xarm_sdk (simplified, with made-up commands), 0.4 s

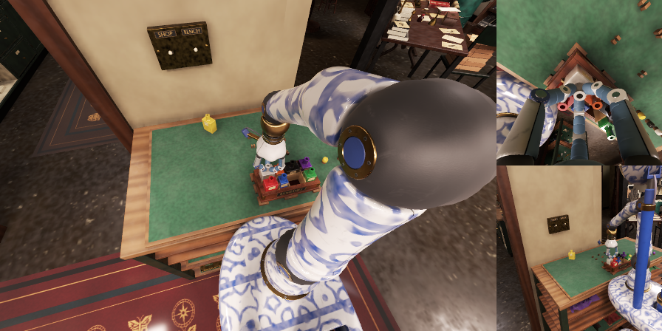R 354 -29 119, 3 0 -100, 21 -98 1, 12, tips 0 -14 146, 13 7 147, -12 7 146. Base. Head -15 55. Camera 10 132 661, 55 -15 -82, -26 -97 0
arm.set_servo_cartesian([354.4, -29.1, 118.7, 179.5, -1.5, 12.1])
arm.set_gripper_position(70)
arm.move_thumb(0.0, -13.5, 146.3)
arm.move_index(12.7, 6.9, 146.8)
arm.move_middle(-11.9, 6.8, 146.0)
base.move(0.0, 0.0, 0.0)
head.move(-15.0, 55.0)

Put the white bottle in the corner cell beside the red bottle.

arm.set_servo_cartesian([354.4, -29.4, 108.5, 179.5, -1.7, 12.1])
arm.set_gripper_position(2)
arm.move_thumb(1.0, -2.6, 140.3)
arm.move_index(-2.3, -3.1, 136.8)
arm.move_middle(1.0, -0.3, 138.8)
base.move(0.0, -0.1, 0.0)
